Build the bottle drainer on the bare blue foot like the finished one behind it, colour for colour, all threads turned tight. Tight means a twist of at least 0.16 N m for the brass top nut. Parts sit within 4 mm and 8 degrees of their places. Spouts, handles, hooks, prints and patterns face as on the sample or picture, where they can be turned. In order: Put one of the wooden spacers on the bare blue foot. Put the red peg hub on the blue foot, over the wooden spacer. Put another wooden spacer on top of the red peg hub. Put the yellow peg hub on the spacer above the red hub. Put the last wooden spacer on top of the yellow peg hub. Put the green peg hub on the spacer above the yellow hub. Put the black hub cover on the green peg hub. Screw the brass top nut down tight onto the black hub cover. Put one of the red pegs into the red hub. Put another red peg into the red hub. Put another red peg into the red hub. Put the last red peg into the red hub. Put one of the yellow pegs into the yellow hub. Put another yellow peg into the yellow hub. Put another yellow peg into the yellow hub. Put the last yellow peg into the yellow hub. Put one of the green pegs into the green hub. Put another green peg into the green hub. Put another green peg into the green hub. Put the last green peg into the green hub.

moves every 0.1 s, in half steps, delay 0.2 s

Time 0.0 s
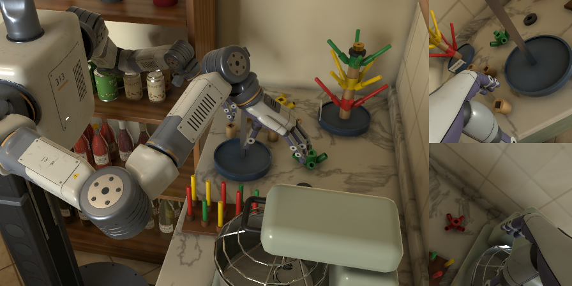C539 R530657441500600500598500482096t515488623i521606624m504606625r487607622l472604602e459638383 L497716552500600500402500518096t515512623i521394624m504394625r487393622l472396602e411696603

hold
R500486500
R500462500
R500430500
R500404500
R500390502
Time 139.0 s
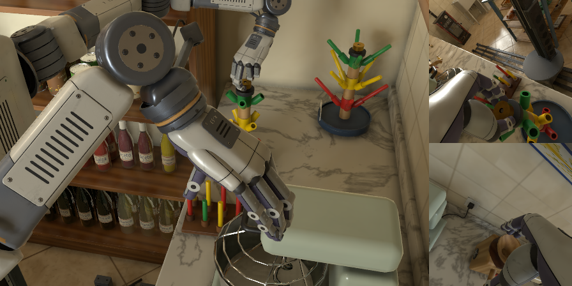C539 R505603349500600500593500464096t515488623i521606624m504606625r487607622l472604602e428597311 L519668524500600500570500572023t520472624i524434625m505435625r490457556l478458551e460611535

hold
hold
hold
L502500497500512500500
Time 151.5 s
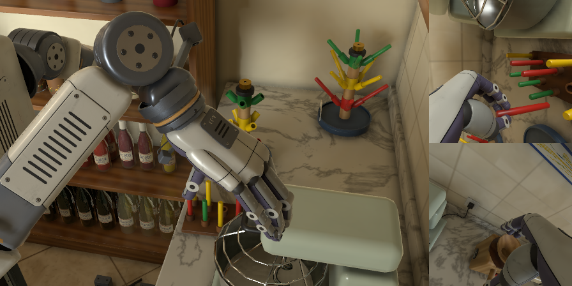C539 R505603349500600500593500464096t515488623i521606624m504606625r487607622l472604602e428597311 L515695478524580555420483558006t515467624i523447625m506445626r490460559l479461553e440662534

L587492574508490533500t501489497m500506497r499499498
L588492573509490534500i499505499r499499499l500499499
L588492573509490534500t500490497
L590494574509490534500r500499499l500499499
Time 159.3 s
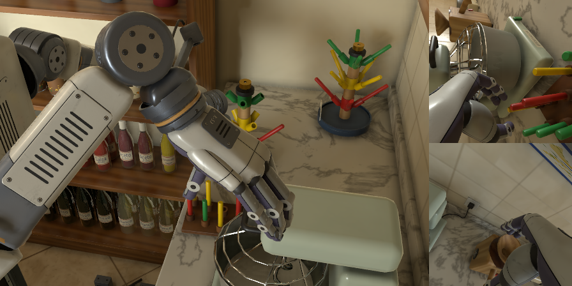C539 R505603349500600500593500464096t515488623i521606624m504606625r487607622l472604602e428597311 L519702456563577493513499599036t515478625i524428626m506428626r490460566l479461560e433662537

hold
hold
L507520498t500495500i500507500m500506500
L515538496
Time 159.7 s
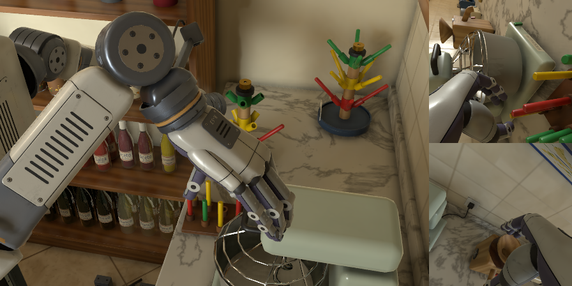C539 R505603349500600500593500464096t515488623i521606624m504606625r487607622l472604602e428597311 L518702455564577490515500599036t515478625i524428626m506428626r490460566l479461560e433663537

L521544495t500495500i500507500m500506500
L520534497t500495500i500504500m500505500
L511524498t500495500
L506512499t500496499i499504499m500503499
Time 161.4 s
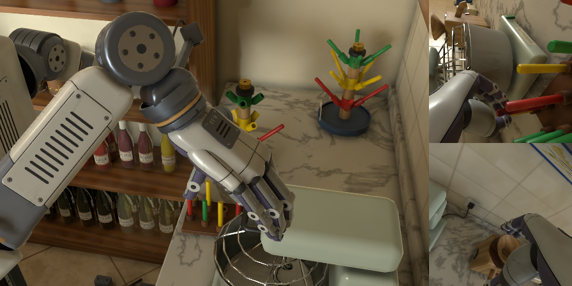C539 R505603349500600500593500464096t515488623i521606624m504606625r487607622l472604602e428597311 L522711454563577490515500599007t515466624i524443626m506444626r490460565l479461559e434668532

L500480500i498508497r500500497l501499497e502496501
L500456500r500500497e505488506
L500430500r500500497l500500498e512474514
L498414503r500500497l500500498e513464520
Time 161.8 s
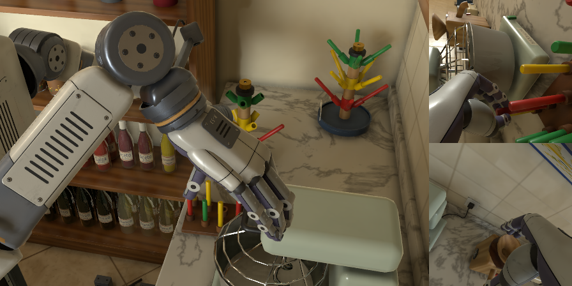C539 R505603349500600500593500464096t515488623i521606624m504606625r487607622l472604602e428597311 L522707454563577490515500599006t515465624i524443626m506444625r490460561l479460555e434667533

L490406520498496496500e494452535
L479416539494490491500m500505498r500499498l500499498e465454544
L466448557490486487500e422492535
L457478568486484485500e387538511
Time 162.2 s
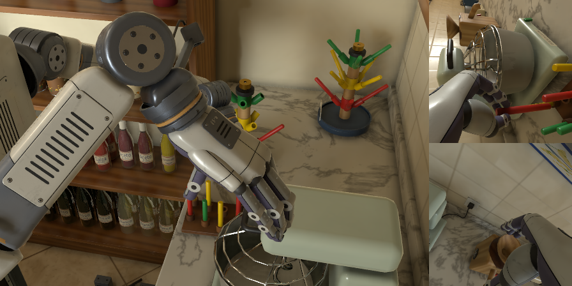C539 R506603348500600500593500464096t515488623i521606624m504606625r487607622l472604602e428597311 L520689458566575491512501599006t514465624i524444626m506444625r491460558l479460553e433658539

L452498582486480482500t502488496r499499499l500499499e362556495
L449502592485476479500e349546485
L446504597485474479500
L443506600484474478500r500499499l500499499
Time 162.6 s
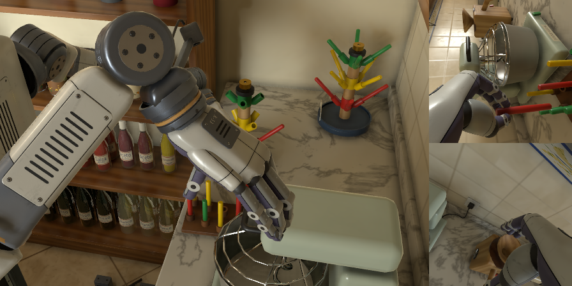C539 R505603349500600500593500464096t515488623i521606624m504606625r487607622l472604602e428597311 L512686474576565493499511599006t514465624i524444626m506444625r490459557l478459552e407666540

L445504598485474476500
L446504600485474476500
L446506600484474478500
L446508597484474478500
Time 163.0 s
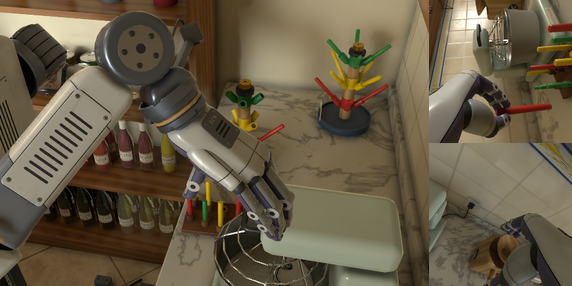C539 R505603349500600500593500464096t515488623i521606624m504606625r487607622l472604602e428597311 L500686494586552501484524596006t514465624i524444626m506444625r490458556l478458551e377672530

L447510595485474476500
L447514595485474476500
L448520594484476478500
L451526590485476479500
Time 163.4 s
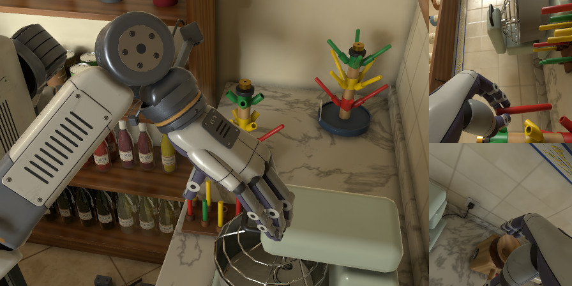C539 R505603349500600500593500464096t515488623i521606624m504606625r487607622l472604602e428597311 L489687515592538512472538588006t514465624i524444626m506444625r490458556l478458551e363681508

L467530575487480483500
L495534544491486488500e519522471
L513530517e520514490
L512516504
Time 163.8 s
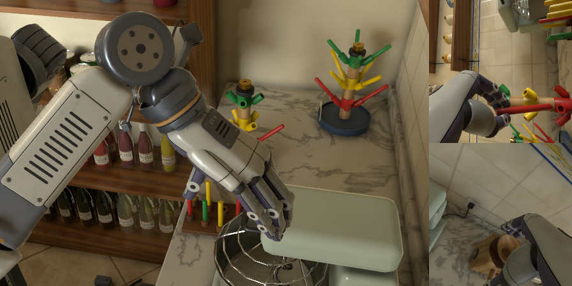C539 R505603349500600500593500464096t515488623i521606624m504606625r487607622l472604602e428597311 L482693530593528522466550580006t514465624i524444626m506444625r490458556l478458551e364687495

hold
hold
hold
hold
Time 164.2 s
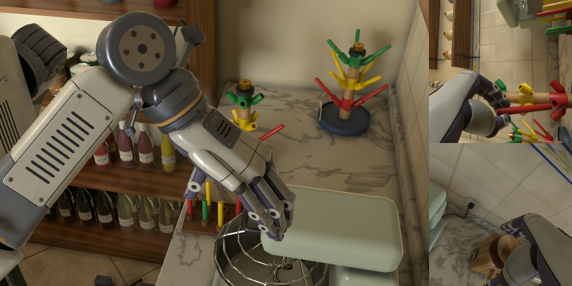C539 R505603349500600500593500464096t515488623i521606624m504606625r487607622l472604602e428597311 L484695531593528523466550579006t514465624i524444626m506444625r490458556l478458551e365688495

L508510496499500494500t503488496r500499500
L516518492498500489500
L514518491
L509512494499498494500
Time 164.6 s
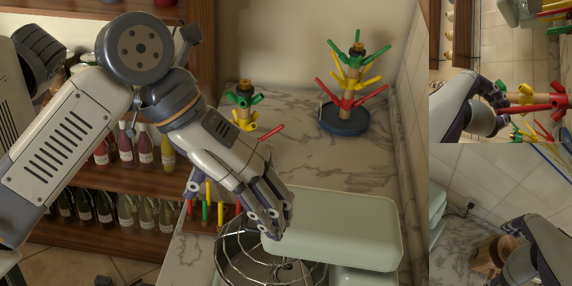C539 R505603349500600500593500464096t515488623i521606624m504606625r487607622l472604602e428597311 L485696530594525523467552579006t515465624i524444626m506444625r490457556l478458551e368690493

L506508499
L506508499
L507508498
L508508499
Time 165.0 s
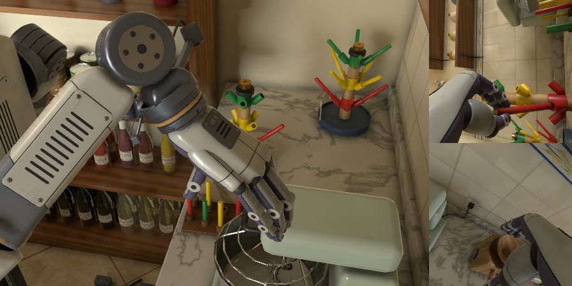C539 R505603349500600500593500464096t515488623i521606624m504606625r487607622l472604602e428597311 L487698529595522523468553579006t515465624i524444626m506444625r490457556l478458551e370692491

L508508499
L508510499
L507508498
hold
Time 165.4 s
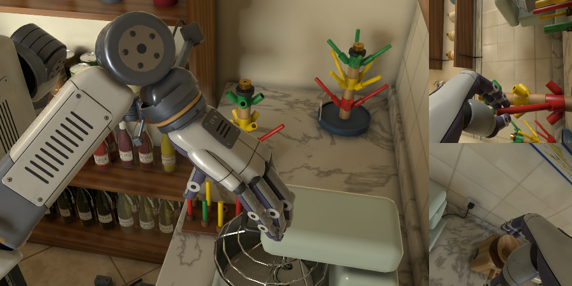C539 R505603349500600500593500464096t515488623i521606624m504606625r487607622l472604602e428597311 L488700529595522523468553579006t515465624i524444626m506444625r490457556l478458551e372692491

hold
hold
L504504501t504486496i498509497m500506497
L507508500t504481494i498511496m500509496
L514512498t504480493i497512496
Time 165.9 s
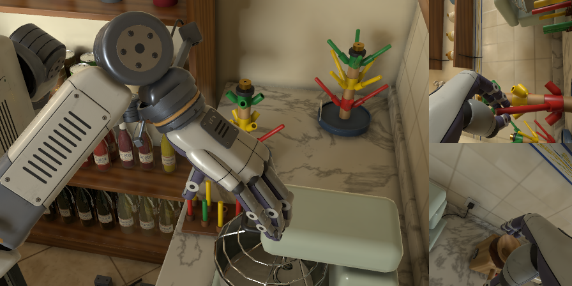C539 R505603349500600500593500464096t515488623i521606624m504606625r487607622l472604602e428597311 L488700529595522523468553579006t514465624i524444626m506444625r490457556l478458551e372693491

L520518497
L525524496m499509495
L528528496
L521520498
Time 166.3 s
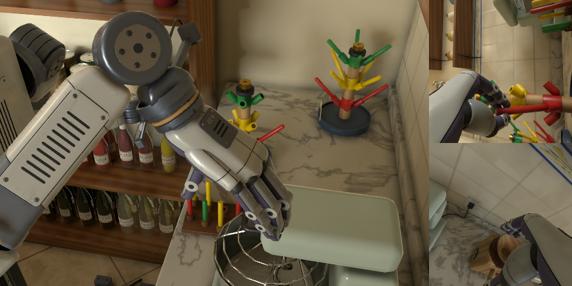C539 R505603349500600500593500464096t515488623i521606624m504606625r487607622l472604602e428597311 L490702528595522523468553579005t514464624i523444626m507445625r490457556l478458551e374694490

hold
L505502504500504500500t506480493
L501498506500506500500
L501498506
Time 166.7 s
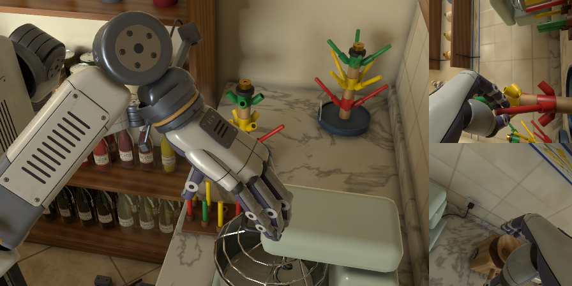C539 R505603349500600500593500464096t515488623i521606624m504606625r487607622l472604602e428597311 L492704528595522523468553579005t514464624i523444626m506445625r490457556l478458551e376694491

hold
hold
hold
Lt502490497i499506498m500504498
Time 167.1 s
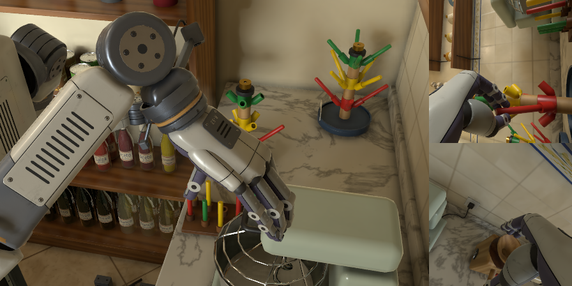C539 R505603349500600500593500464096t515488623i521606624m504606625r487607622l472604602e428597311 L492704529595522521470553579005t515464624i523444626m506445625r490457556l478458551e376694492

Lt499500500i500501500m500501500
L499498502499498502500t500502500i500498500m500498500
L496496502t500504500i500496500m500496500
L481490499500500500500t501510499i500491499m500489499r500501502l500501501e479492502
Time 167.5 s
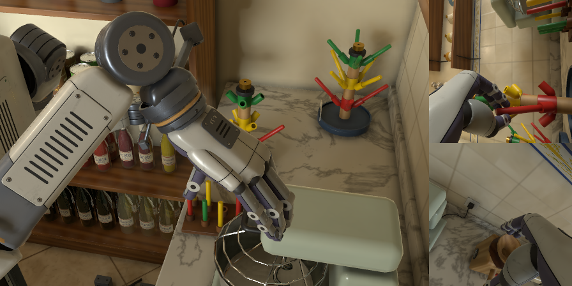C539 R505603349500600500593500464096t515488623i521606624m504606625r487607622l472604602e428597311 L492703529595523521470553579008t514466625i524443626m506444626r490457556l478458551e376694492

L464480495503502500500t500514500i499484499m500484500r500500504l501502505
L447474484505508504500t500509500i500488499m500488500r500501504l500501503
L444472468508514509500i500494500r500503504l501502505
L461482451513520512500m500499500r500502504l500501504
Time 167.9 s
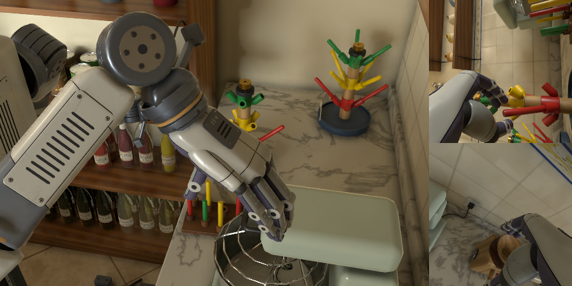C539 R505603349500600500593500464096t515488623i521606624m504606625r487607622l472604602e428597311 L486700527595523520471552581035t515478624i523429625m506429625r490458560l478459554e369691492

L484494441516526515500r500502504e466470532
L496502435517530517500r500500502l500500502
L496504438517528520500r500500502
L496502438519528519500l501500501
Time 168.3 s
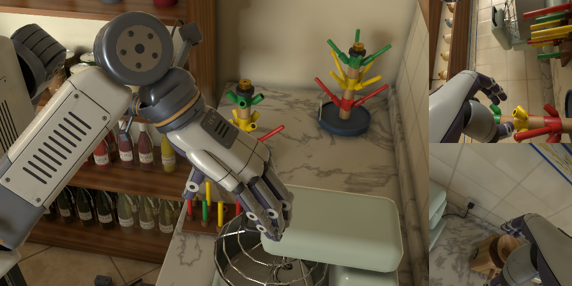C539 R505603349500600500593500464096t515488623i521606624m504606625r487607622l472604602e428597311 L480698515595532507480540590036t515479624i523428626m506428625r490460564l478461558e361685497

L496502435519528519500r500500502
L496502432519530519500
L497502433517530520500e508468563
L496502435517530520500e516468566
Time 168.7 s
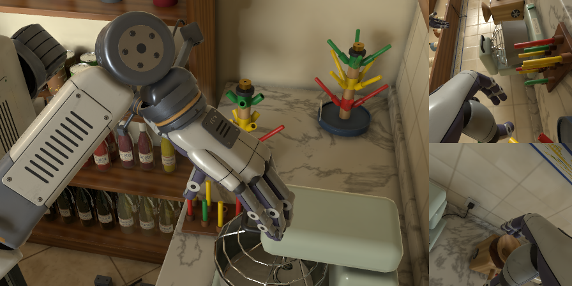C539 R505603349500600500593500464096t515488623i521606624m504606625r487607622l472604602e428597311 L479699502589544494494526597036t515479624i523428626m506428625r490460566l479461559e360679506

L498502436516528519500e524470565
L498502436517528517500
L497502433519528519500
L497502433519528519500
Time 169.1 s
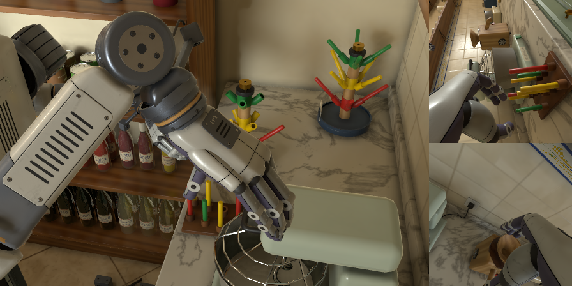C539 R505603349500600500593500464096t515488623i521606624m504606625r487607622l472604602e428597311 L478700488580558483511514598036t515479624i523428626m506428625r490460566l479461559e364673520

L497502433517528520500
L499502434516528519500
L500502440515526516500
L500502450512522514500
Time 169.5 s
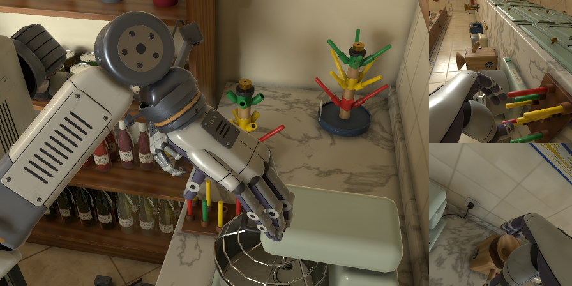C539 R505603349500600500593500464096t515488623i521606624m504606625r487607622l472604602e428597311 L477701474567570476529504595036t515479624i523428626m506428625r490460566l479461559e378670531

L499500464510516510500
L499500482504508505500
hold
hold
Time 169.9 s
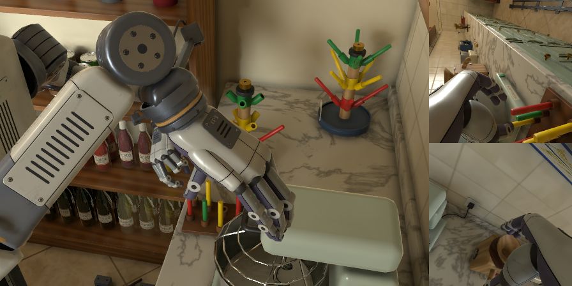C539 R505603349500600500593500464096t515488623i521606624m504606625r487607622l472604602e428597311 L477702466559577475540499592036t515479624i523428626m506428625r490460566l479461559e389668537

L499500502500500500500
L502502501t500495500i500506500m500505500
L508518496
L515534494t500495500i500506500m500505500
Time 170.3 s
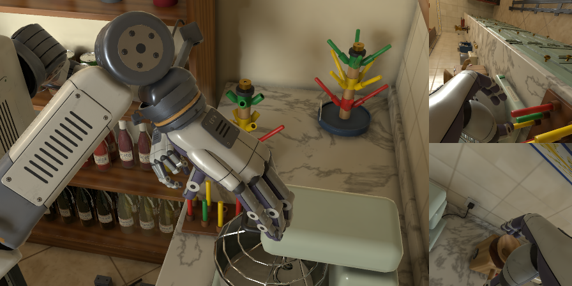C539 R505603349500600500593500464096t515488623i521606624m504606625r487607622l472604602e428597311 L476702466559577474540500592034t515478624i523429626m506429625r490460566l479461559e389668537

L518540493t500496500i500505500m500505500
L516536495t500496500m500505500
L511524496t500499500m500501500
L504514498t501494499i500504499m500502499r500499499l500500499
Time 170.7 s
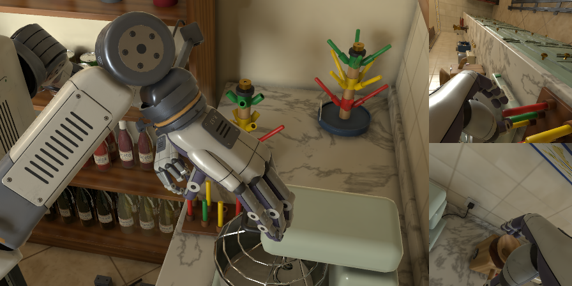C539 R505603349500600500593500464096t515488623i521606624m504606625r487607622l472604602e428597311 L480709465559577474540500591021t515472624i523437626m506436625r490460566l479461559e392671535

L501504498t500498500i500501500m500501500r500499500l500501500
Lt500495499i500502499m500504499r500500499l500500499
Lt500501500i500498500m500500501r500500501l500500501
Lm500499500
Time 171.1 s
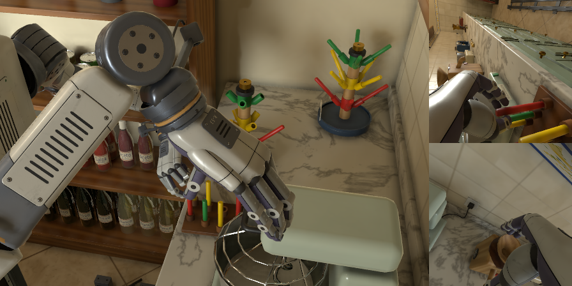C539 R505603349500600500593500464096t515488623i521606624m504606625r487607622l472604602e428597311 L480711464559577474540500592014t515467624i523439625m506439625r490460566l479461559e393672534

Lt500498501i500503501m500504501
Li500504500m500505500
Lt500496500i500505500m500505500
Lt500494500i500506500m500506500
Lt500499500
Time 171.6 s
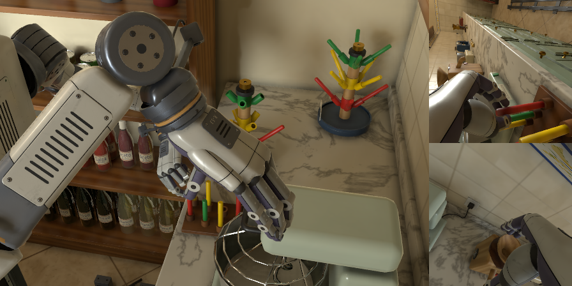C539 R505603349500600500593500464096t515488623i521606624m504606625r487607622l472604602e428597311 L480711464559577474540500592010t515466625i523441625m506442626r490460567l479461560e393672534

Lt500496499i500501499m500501499r500500499
Lt501491496i499502498m500502497r500500498l500500498
Lt501485495i499503498m500503497r500500497
L500496500t501487496i499505498m499505497r500500497l501500497
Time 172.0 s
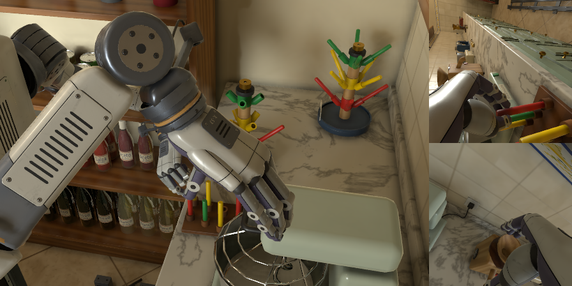C539 R505603349500600500593500464096t515488623i521606624m504606625r487607622l472604602e428597311 L480711464559577474540500592008t515466625i524443626m506443626r490460566l479461559e393672534

L500478500t501489497i499506498r500500497
L500454500r500500497l501499497
L507428498503498500500r500500497
L518412496507496498500r499500497l500500498
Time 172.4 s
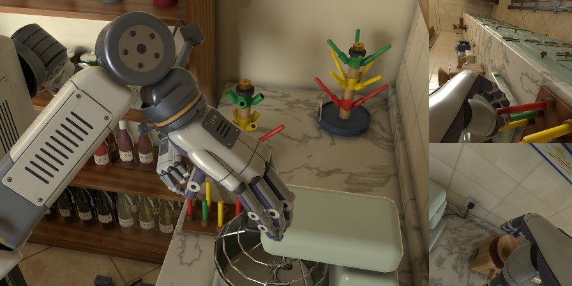C539 R505603349500600500593500464096t515488623i521606624m504606625r487607622l472604602e428597311 L480707464559577474540500592006t515464624i524443625m506443625r491460562l479460556e393670536

L541416488518490493500r499500497l500500498
L564430480527482490500
L577440477531480488500r500499498l500499498e629470514
L577446480532478487500e630464502
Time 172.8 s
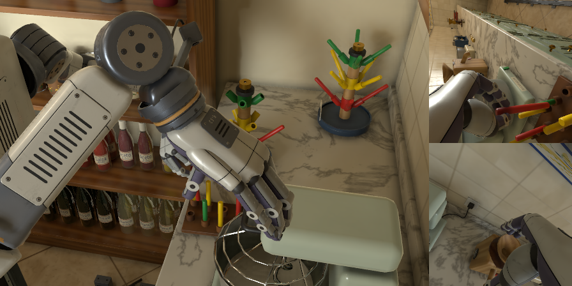C539 R505603349500600500593500464096t515488623i521606624m504606625r487607622l472604602e428597311 L488690463563577487534488593006t515464624i524443625m506443625r490460559l479460553e408665541

L568458493532478487500e612462496
L560470507532478487500r500499499l500499499e590466492
L545490526531478488500
L536506542531478488500
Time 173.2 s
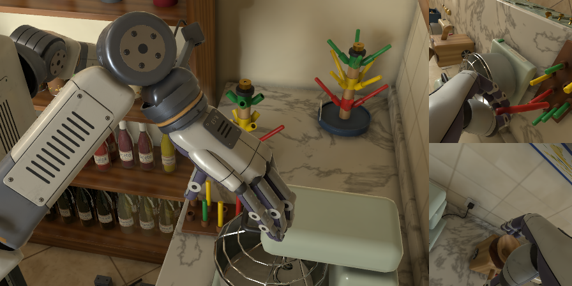C539 R505603349500600500593500464096t515488623i521606624m504606625r487607622l472604602e428597311 L503681462570570515517463591006t515464624i524443625m506443625r490459557l478459552e431658540

L526526559531480488500r500499499l500500499
L518540570531480488500
L512550578531480488500
L508550576528482489500
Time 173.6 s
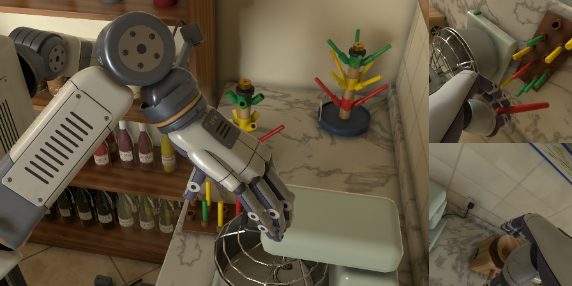C539 R505603349500600500593500464096t515488623i521606624m504606625r487607622l472604602e428597311 L509685475571558540500443582006t515464624i524443625m506443625r490458556l478458551e434655541

L509544562520488493500
L507536545511494496500
L504522525
L501508508
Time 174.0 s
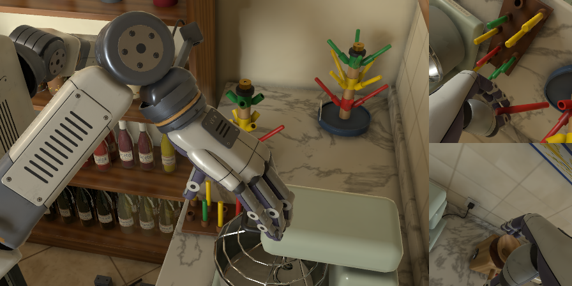C539 R505603349500600500593500464096t515488623i521606624m504606625r487607622l472604602e428597311 L511693488569547555489432572006t515464624i524443625m506443625r490458556l478458551e429654543

hold
hold
hold
Lt500490497i498507498m501504499
L500506507
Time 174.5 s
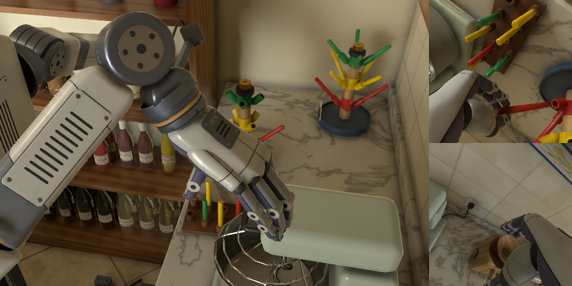C539 R505603349500600500593500464096t515488623i521606624m504606625r487607622l472604602e428597311 L511694489570546555489432572006t515464624i524443625m506443625r490458556l478458551e428654543

L500516517e484500505
L501520523501502498500
L501516516
L503508510
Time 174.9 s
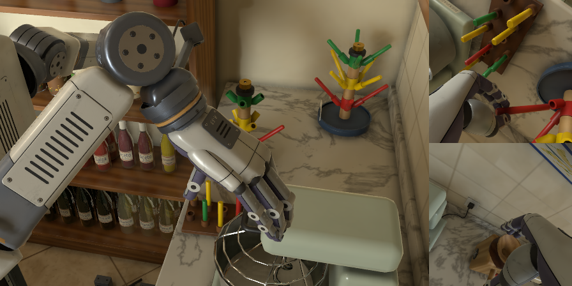C539 R505603349500600500593500464096t515488623i521606624m504606625r487607622l472604602e428597311 L511697492570546555489432572006t515464624i523443626m507443625r490458556l478458551e426653544

L502506507
L501508508
L501510508
L501510508t502489497m499505498
